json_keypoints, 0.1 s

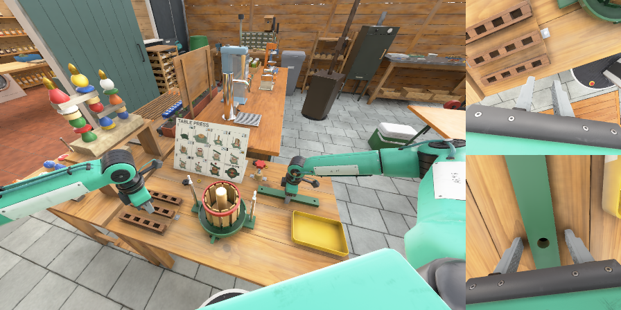R 506 -390 15, -1 0 -100, -87 49 0, 67. L 485 203 188, 1 -1 -100, -87 -50 0, 27. Base. Camera 136 -20 692, 72 -17 -67, -23 -97 0
{"right": {"points": [507.0, -389.7, 134.9, 544.0, -411.3, 14.8, 468.6, -368.7, 15.1]}, "left": {"points": [484.0, 203.7, 307.5, 464.6, 191.4, 187.4, 505.5, 214.8, 187.6]}, "base": [0.0, 0.0, 0.000]}

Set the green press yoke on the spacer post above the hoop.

{"right": {"points": [506.9, -389.8, 135.1, 527.4, -402.1, 15.0, 485.1, -378.1, 15.2]}, "left": {"points": [484.3, 203.8, 307.3, 464.8, 191.4, 187.2, 505.8, 214.8, 187.4]}, "base": [0.1, -0.2, 0.000]}
